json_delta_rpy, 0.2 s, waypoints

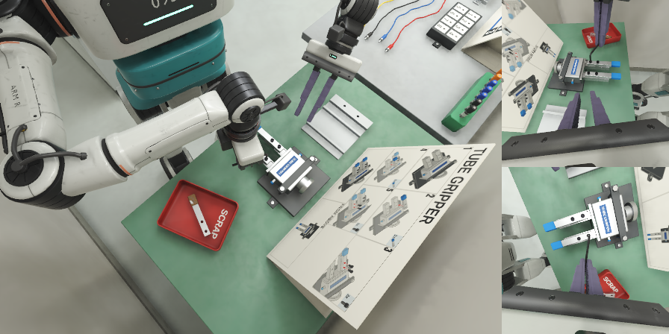R 397 14 90, 2 -1 -100, 98 -20 2, 4. L 365 223 93, 33 -58 -74, -87 -49 0, 24. Base. Camera 605 -102 703, -28 20 -94, 51 86 3

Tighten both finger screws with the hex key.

{"right": {"position": {"x": -16.4, "y": 5.8, "z": 0.0}, "rotation": {"roll": 0.3, "pitch": 1.0, "yaw": -8.7}, "grip": 0.00}, "left": {"position": {"x": -0.9, "y": 0.0, "z": 0.5}, "rotation": {"roll": 0.0, "pitch": -0.1, "yaw": 0.0}}, "base": {"forward": -0.3, "left": 0.0, "turn_left": 0.0}}
